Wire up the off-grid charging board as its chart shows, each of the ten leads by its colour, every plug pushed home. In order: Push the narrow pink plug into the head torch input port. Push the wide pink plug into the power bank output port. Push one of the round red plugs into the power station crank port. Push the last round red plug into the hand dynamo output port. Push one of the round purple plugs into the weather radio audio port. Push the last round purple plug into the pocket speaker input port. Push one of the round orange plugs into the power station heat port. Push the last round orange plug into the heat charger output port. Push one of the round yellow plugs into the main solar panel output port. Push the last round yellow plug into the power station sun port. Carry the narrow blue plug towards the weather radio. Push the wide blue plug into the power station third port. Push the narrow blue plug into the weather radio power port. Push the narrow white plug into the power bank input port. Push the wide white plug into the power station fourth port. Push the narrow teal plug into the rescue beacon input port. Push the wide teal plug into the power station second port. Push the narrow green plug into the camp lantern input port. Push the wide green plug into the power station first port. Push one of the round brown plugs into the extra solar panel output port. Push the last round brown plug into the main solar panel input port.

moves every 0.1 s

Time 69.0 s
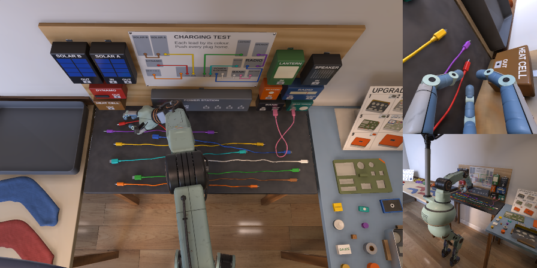C569 R429768368421559514487461591029t500477646i519511646m481511647e491676292

R471505500
R479507500
R489508500500500501500
R496509501
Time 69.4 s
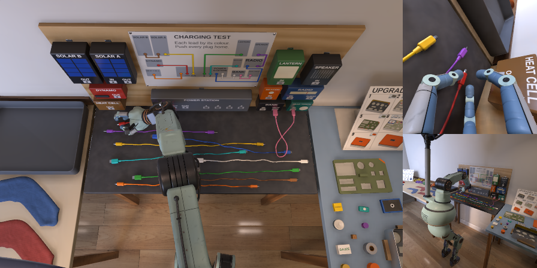C569 R421771368420559514487461591029t500477646i519511646m481511647e486681292

R498510500
R498508500t500506500i496498500m505497500
R499505500t500512500i490495500m510494500
R500503500i490495500
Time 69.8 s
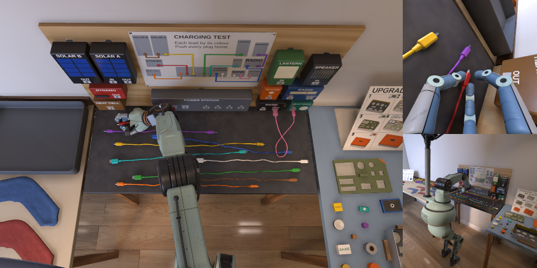C569 R420774368420559514487461591015t500485647i514508647m487508647e486684292

R500502500t500502499i497498499m503498498
R500502500t500502497i497498497m505496496
R500503500t500503497i498498497m506495495
Ri497498498
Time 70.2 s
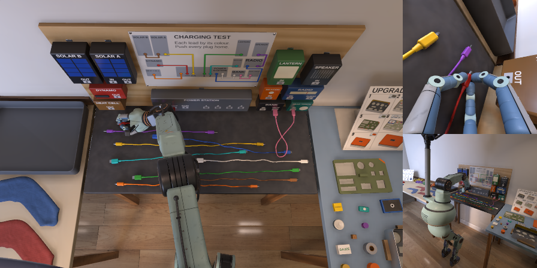C569 R420775368420558514487461591010t500487645i510506644m489509646e485685292

Rt500503499i497498499m506494497
Rt500504498i497498498m506493496
Rt500505498i496498498m507492496
Rm507492495
Rt500506498m508492495
